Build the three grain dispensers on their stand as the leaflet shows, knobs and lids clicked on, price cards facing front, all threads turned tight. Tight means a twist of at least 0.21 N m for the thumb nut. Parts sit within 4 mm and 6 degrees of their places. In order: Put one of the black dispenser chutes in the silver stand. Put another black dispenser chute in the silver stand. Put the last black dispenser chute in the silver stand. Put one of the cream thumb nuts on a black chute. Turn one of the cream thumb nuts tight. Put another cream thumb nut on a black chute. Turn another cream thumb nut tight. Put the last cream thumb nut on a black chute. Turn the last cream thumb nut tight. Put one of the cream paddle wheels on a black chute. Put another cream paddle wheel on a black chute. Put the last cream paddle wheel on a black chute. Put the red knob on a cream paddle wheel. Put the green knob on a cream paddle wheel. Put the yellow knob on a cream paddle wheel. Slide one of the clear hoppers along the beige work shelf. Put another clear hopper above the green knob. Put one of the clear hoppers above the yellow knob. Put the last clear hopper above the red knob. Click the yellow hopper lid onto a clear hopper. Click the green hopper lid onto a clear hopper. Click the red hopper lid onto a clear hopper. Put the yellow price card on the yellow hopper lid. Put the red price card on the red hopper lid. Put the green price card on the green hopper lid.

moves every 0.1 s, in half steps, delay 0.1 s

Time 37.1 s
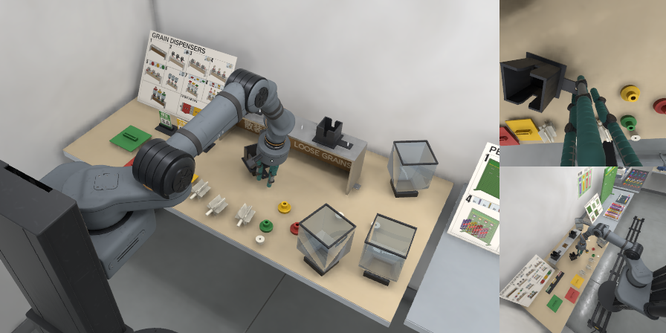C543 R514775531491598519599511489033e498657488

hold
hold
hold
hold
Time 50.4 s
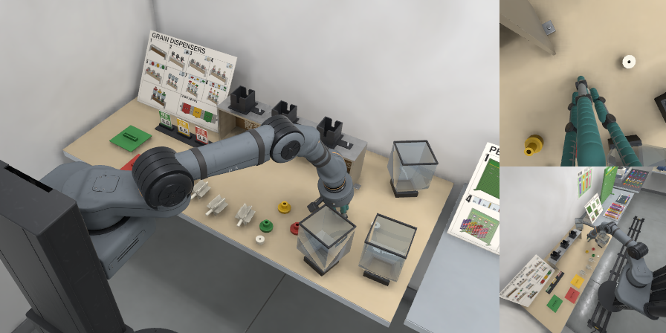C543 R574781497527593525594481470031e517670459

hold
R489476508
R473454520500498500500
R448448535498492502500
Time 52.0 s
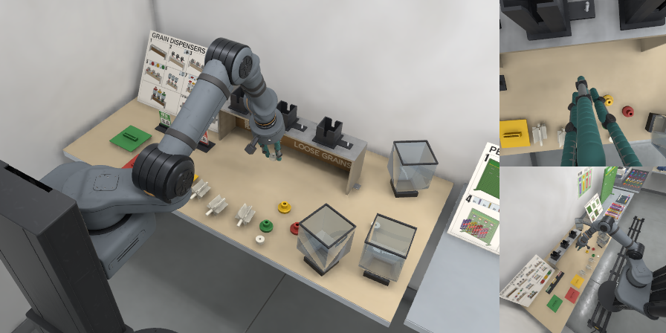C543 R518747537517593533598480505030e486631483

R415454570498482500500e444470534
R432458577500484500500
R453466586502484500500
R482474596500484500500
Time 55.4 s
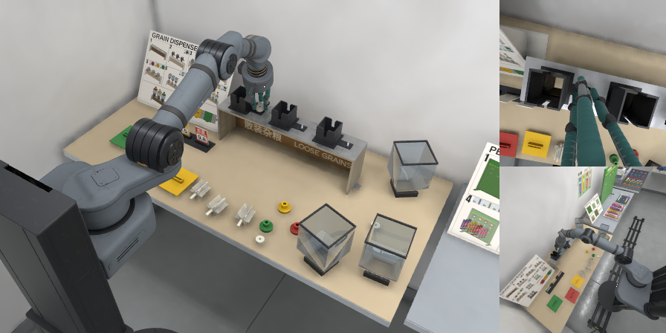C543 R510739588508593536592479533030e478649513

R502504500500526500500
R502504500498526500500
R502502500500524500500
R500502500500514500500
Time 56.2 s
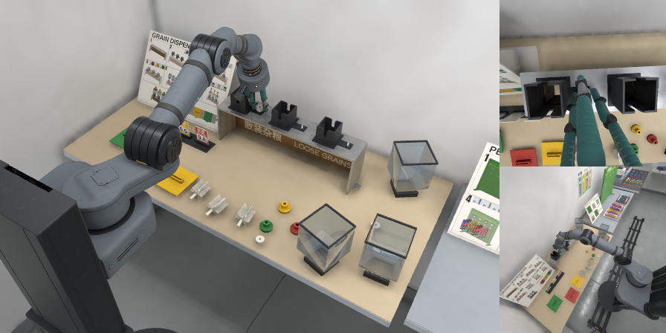C543 R510739588516593533598480509038e474647515

hold
R499502496493500503500
R497504491489500506500
R495506491487498508500
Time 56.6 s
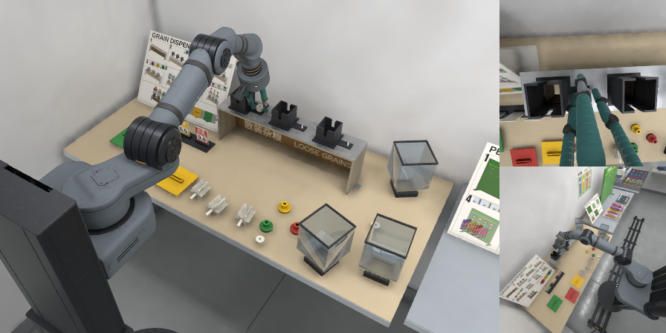C543 R510739588515594530598482510041e474649517

R496504489489498508500
R497502491493500505500
hold
hold
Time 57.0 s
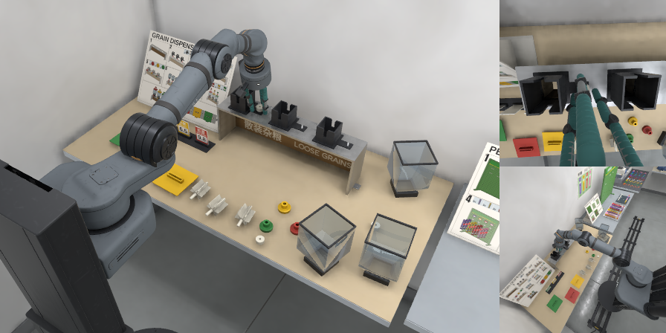C543 R510740586510597524599487511041e475653518

R500500502500500500485
hold
R500500500
hold
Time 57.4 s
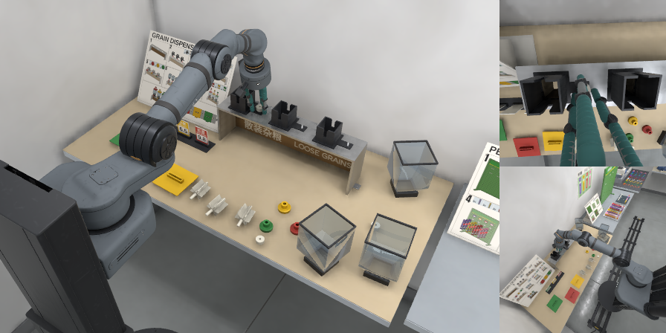C543 R510740586510597524598487511030e475653518

hold
hold
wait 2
R500498500504546511500
R500498500509592522500
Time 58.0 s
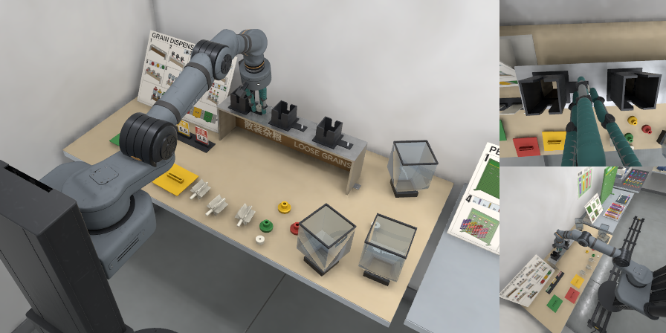C543 R510740586510597524599487511028e475653518

R500500500510608526500
R500500502510610526500
R500500502510610526500
R500502502510608526500
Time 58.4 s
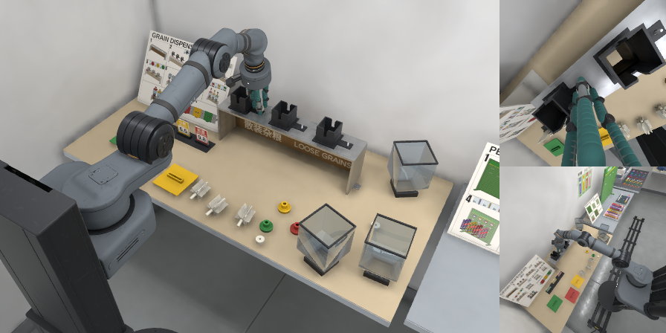C543 R510740585510597523580506440027e474652520

R500500502512610526500
R500500502511608524500
R502500500511608524500
R502502500510608526500
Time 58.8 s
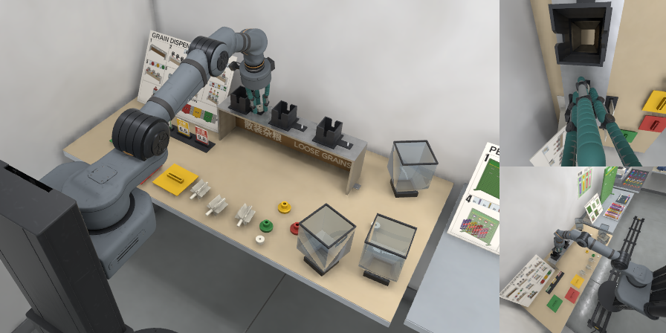C543 R509740586510597523507522403027e472652521

R500502500510610526500
R500502500510610526500
R500502500510610526500
R500504500510608526500
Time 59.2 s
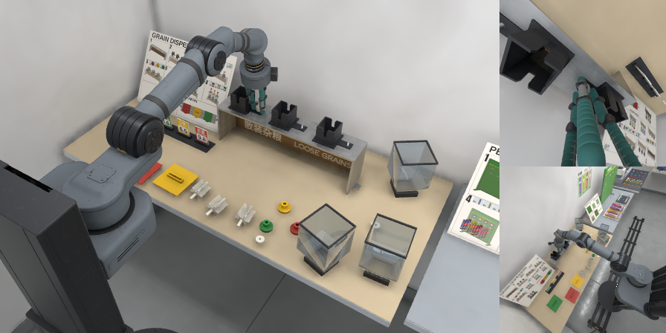C543 R510739586510597523430523433028e471652521

R498504500510608526500
R498502500510610526500
R498502500510610526500
R500500500509602524500
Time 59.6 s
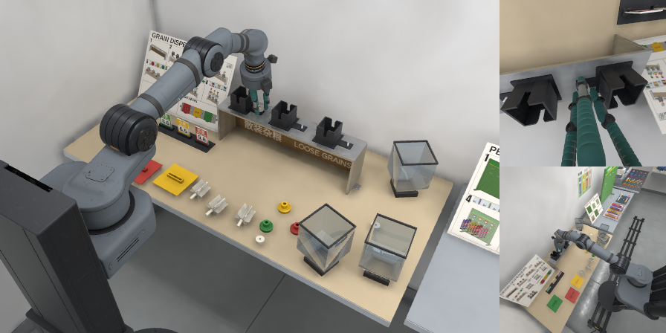C543 R510740586510597523401508508028e469653522

R500500498506562515500
hold
R498498498500502502500
hold
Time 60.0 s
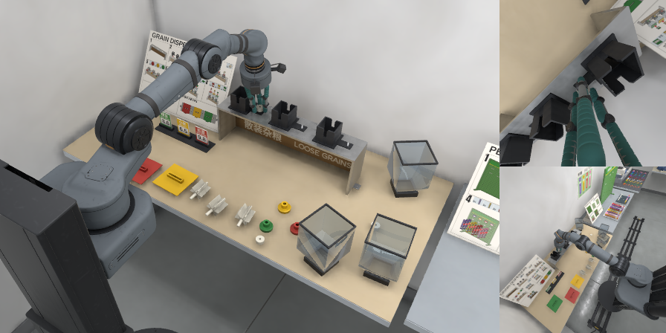C543 R510740586510597524416495554027e468655522

hold
R498498498500500500506
hold
R500498500
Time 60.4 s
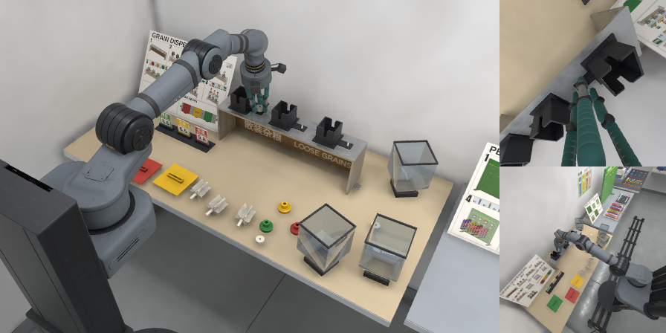C543 R510740586509597523417495555029e468655522

hold
R502500502498490498500
R500500500496452489500
R500500498493412479500
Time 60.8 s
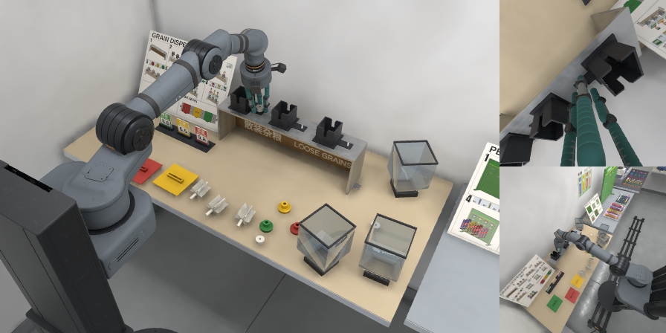C543 R510740586509597523412497548033e469655522

R500500500492392474500
R500500500490388474500
R502500500490388474500
R500500500490390474500
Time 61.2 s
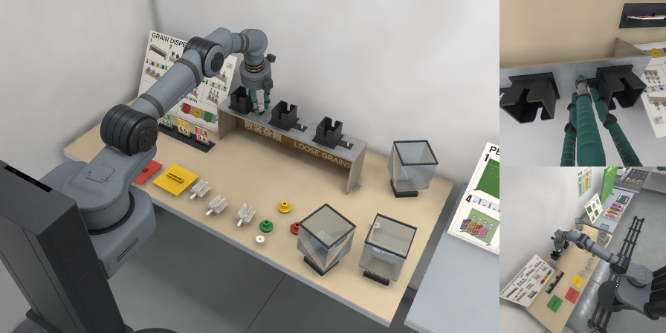C543 R510740586510597523403514481033e470653522

R500498500490390474500
R500498500490390474500
R500500500490390474500
R500502500490390474500
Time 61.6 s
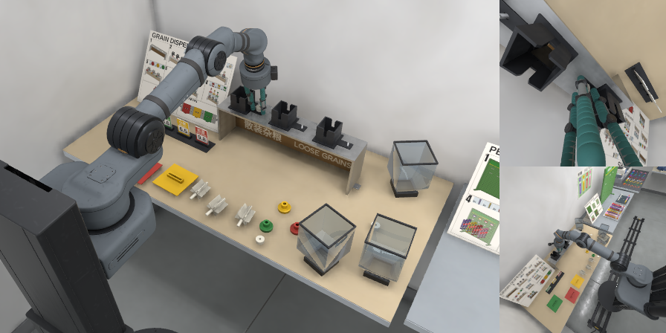C543 R510740586510597523454525415033e471652521

R502500500489390476500
R500500500489390476500
R500502498489390476500
R500500500492388474500
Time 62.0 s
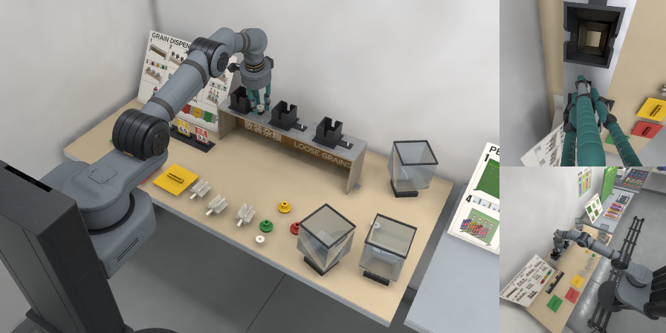C543 R510740586510597523538517409033e473652520

R500500500490388474500
R500498500490390474500
R500500500489390476500
R500500500490390474500
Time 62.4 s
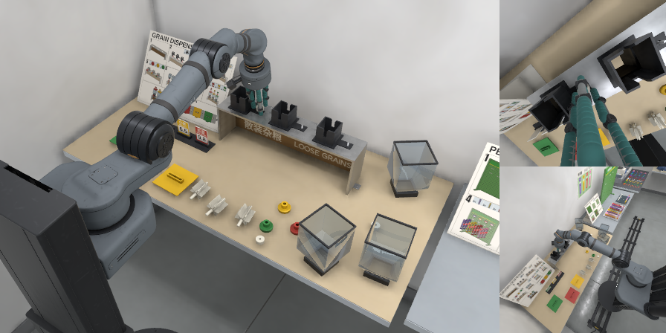C543 R510740586510597523595498468033e474653519

R500500500490390474500
R500500500490388474500
R500500500490390474500
R500500500490390474500
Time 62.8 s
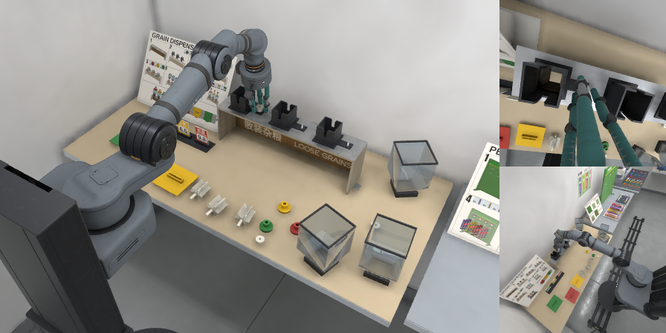C543 R510740586510597524584479550033e475654518

R500500500490388474500
R500502500490390474500
R500502498490390474500
R500500500489396476492
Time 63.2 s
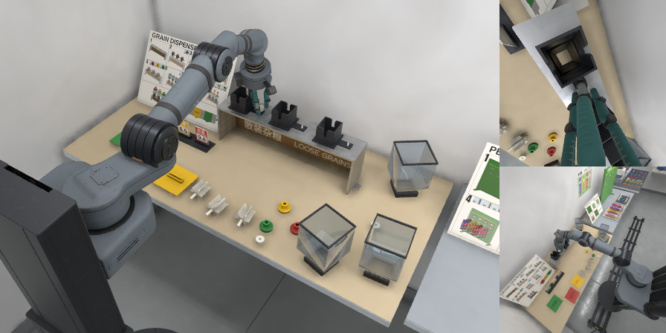C543 R510740586510597524514475596033e475655518

R500498500494436485500
hold
hold
R500500500500508502500
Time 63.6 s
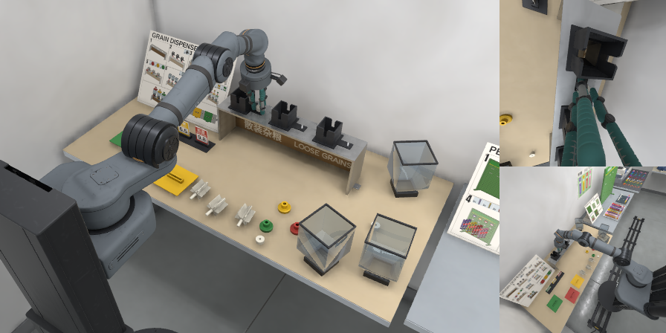C543 R510740586509597524463481591027e476655518

R500500500504548511500e502506500
R500500500509590522500
R500500500510610526500
R500500500510614528500
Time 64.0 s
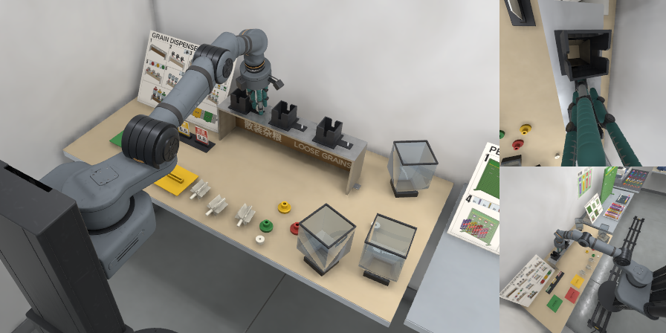C543 R510740586510597524498476597028e476656518

R500500500510614528500
R500500500512614526500
R500498502512614526500
R500498500512614528500
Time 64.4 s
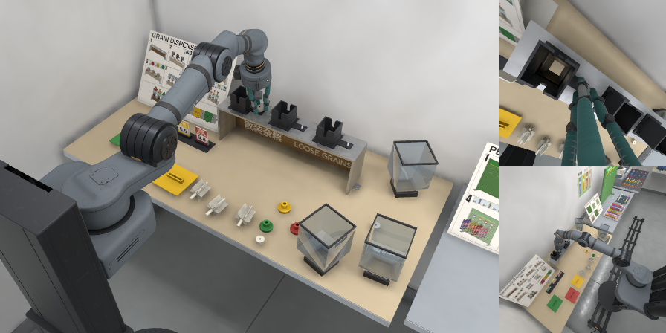C543 R510740586510597523583479552028e475654519

R500498500510612528500
R500498502510612526500
R500500502512614526500e502500500
R500500502512612526500
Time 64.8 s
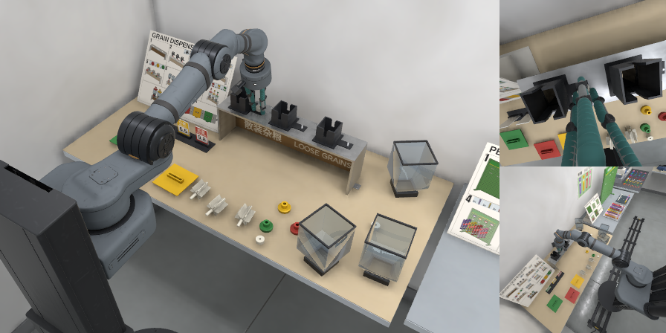C543 R510740586510597523598495479028e474653519

R500500502512612528500
R500500502512612526500
R500500502510614526500
R502500502512614526500
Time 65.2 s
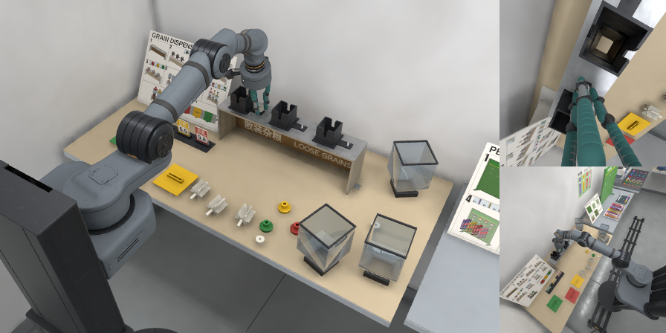C543 R510740586510597523548516413027e474652520

R502500502512614526500
R502500502512612526500
R502500502510612526500
R500500502510614526500
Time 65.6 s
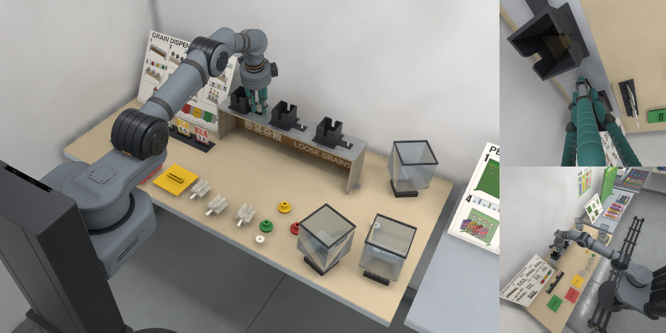C543 R510740586510597523462525411028e472652521

R500500500510612526500
R500500500512612526500
R500500500512614528500
R500500500510614528500
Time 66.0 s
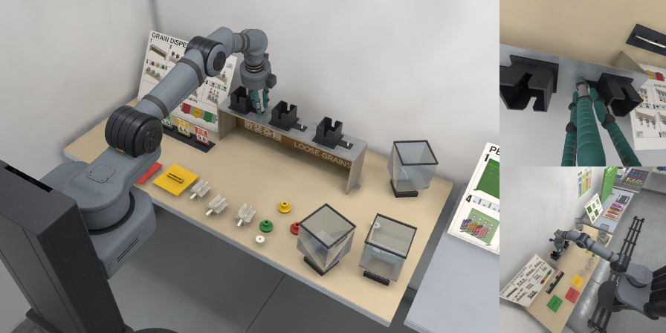C543 R510740586510597523405516474028e471652522

R500500500510612526500
R500500500511606524500
R500500500506566515500
R500500500501522506500
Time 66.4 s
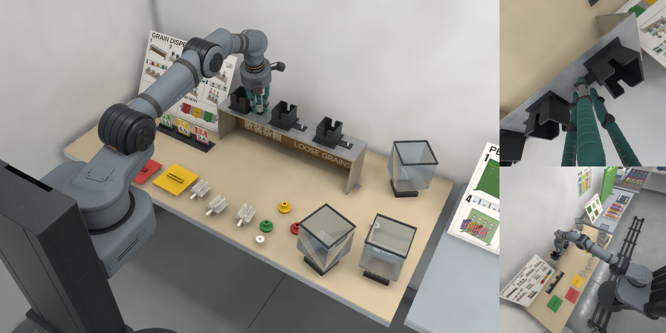C543 R510740586510597524416495555027e469654522

hold
hold
R500500500500498500506
hold
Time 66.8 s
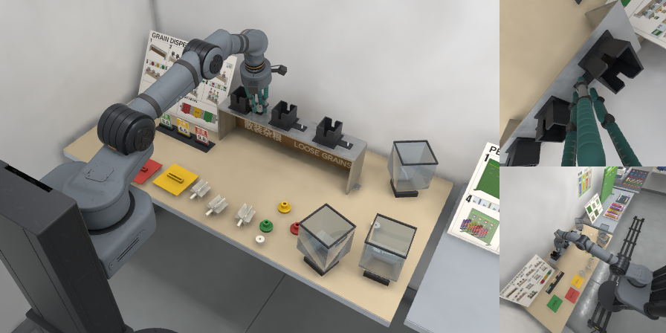C543 R510740586509597523422493563027e469655522

hold
hold
R500500500500492498500
R500500500496454489500
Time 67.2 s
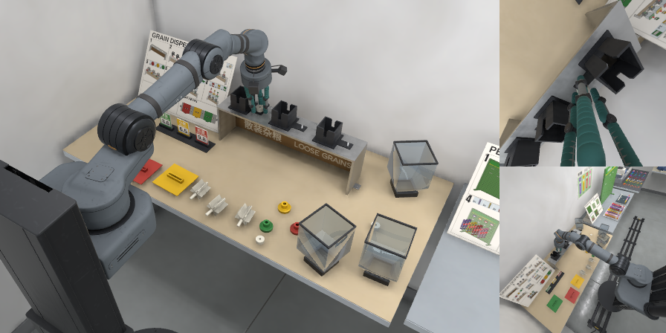C543 R510740586509597523422493562033e469655522

R500498500491410478500
R500500500490392474500
R500500498490386474500
R500500500490386474500
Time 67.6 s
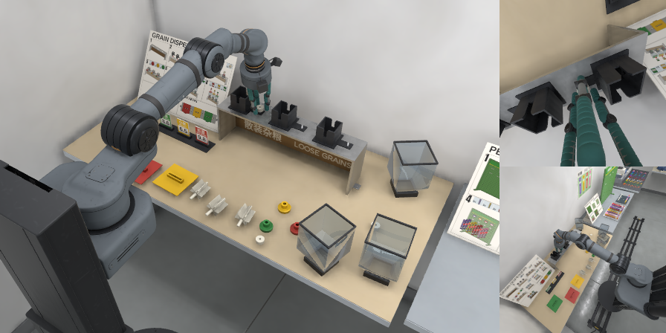C543 R510740586510597523401507511033e470654522

R502500500492388474500
R500500500492386474500
R500500500490386474500
R500500500490388474500
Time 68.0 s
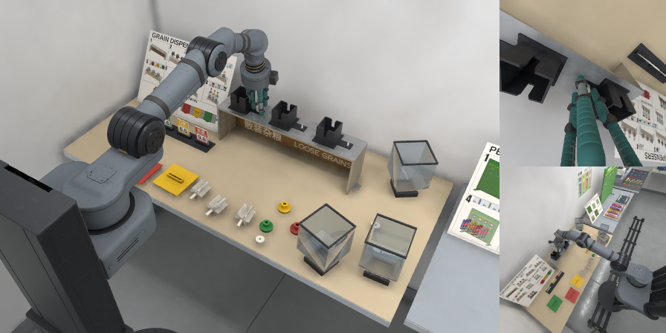C543 R510740586509597523431523432033e472652521

R500500500490388474500
R500500500490388474500
R500500500490388474500
R500500500490386474500
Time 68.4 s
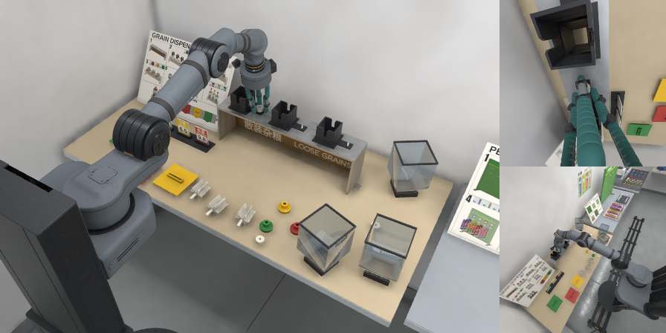C543 R510740586510597523511522403033e473653520

R500500500490386474500
R500500500490388474500
R500500500490388474500
R500500498490388474500
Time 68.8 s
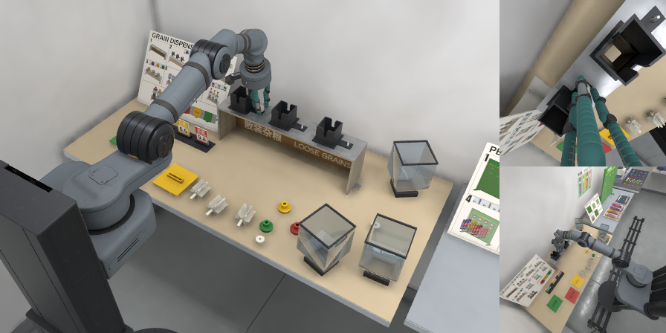C543 R510740586510597523584504446033e474653519

R500500500490388474500
R500500500490388474500
R500500500490386474500
R502500500490386474500
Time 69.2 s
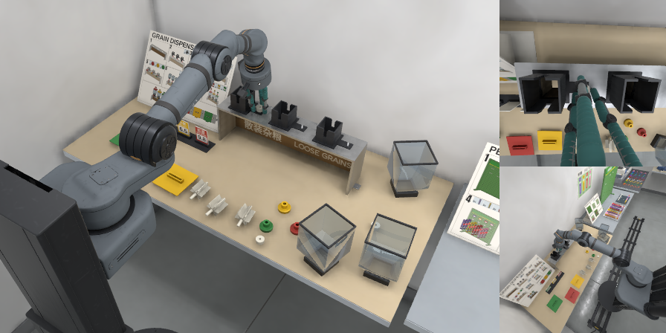C543 R510740586510597524591481538033e475654518

R500500500490388474500
R498502500490388474500
R500500500490386472500
R500500500490388472500
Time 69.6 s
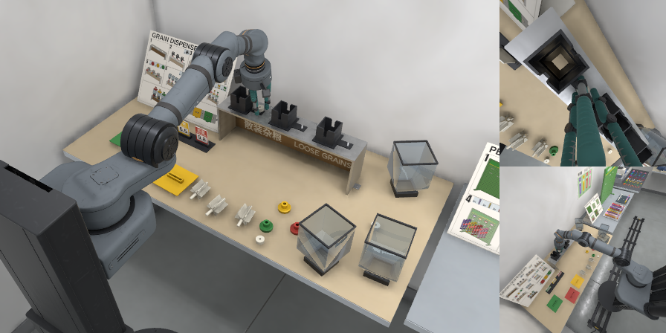C543 R510740586509597524536475590033e475655518

R500500500490396474492
R500500500494434485500
R500500500
hold
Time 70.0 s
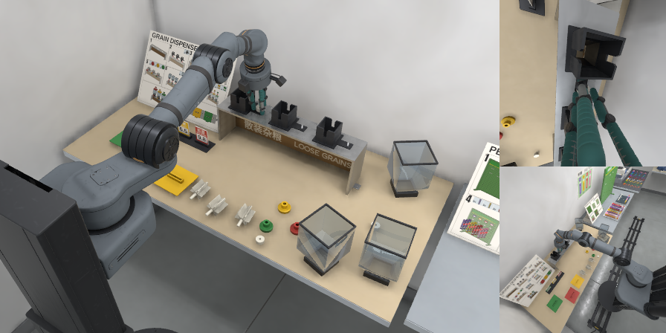C543 R510740586510597524465481592028e476656518

R500500500500508502500
R500500500504548511500
R500500500509592522500e502500500
R500500500510610526500
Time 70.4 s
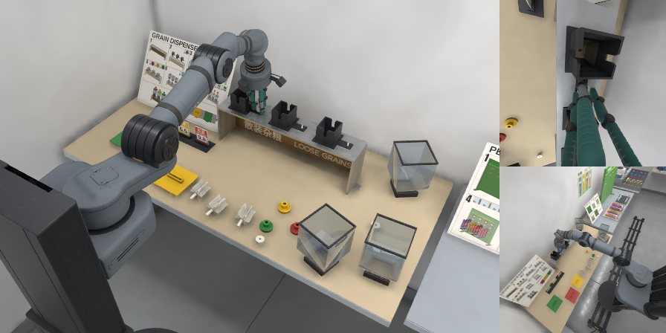C543 R510740586510597524478479595027e476655518

R500500500510614526500
R500500500510612528500
R502500500512614528500
R502500500512614528500
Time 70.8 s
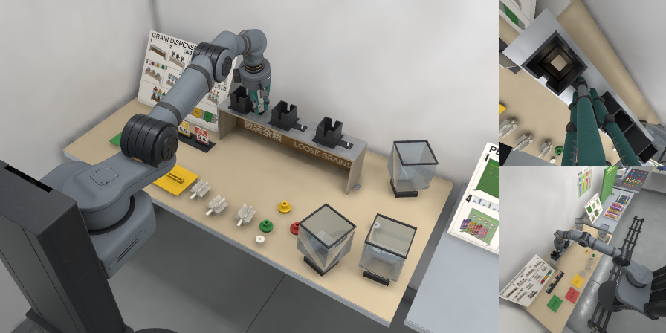C543 R510740586510597523560476576028e475655518

R500498500510614526500
R500498500510612526500e500502498
R500500500512612526500
R500500500512612528500
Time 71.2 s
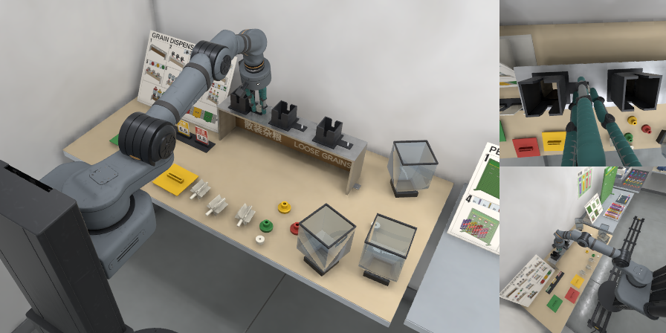C543 R510740586511597523599489501027e475654519

R500500500512614528500
R500500502510612526500
R500500502510612526500
R500498502512614526500
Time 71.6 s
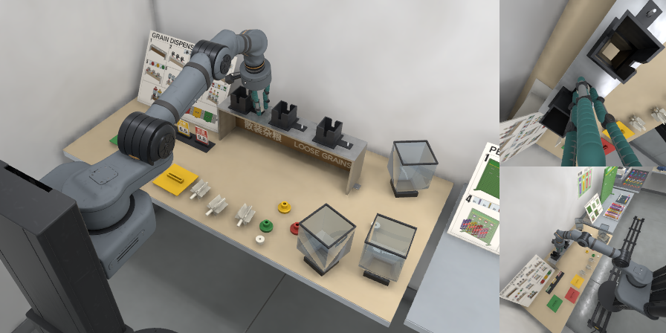C543 R510740586510597523566511425027e474654519

R500498502512614526500
R500498502512612526500
R500498502512612526500
R500498502512614526500
